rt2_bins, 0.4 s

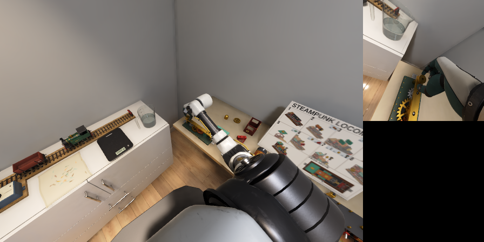R 511 -413 70, 1 0 -100, 100 -1 1, 16, tips 14 26 124, 16 71 125, 6 45 69, -10 42 61, -21 40 55. Base. Head -34 48. Camera 57 -50 677, 55 -38 -75, -57 -82 0

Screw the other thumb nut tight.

0 128 128 128 128 128 128 254 121 137 127 135 119 127 128 128 128 128 128 128 128 128 128 128 128 128 128 128
